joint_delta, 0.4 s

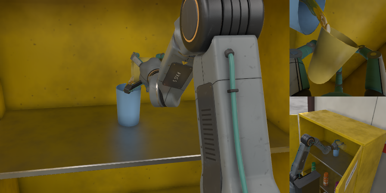R joints 88 19 119 19 -55 13, 72 -652 208, -2 -100 0, -3 0 100, 85, tips 0 -63 146, 35 28 146, -35 26 146. Torso joints 588. Camera 263 258 459, -18 -91 -37, -98 19 2

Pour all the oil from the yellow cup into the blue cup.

R479493491525517352485t500521500i489487497m510489498
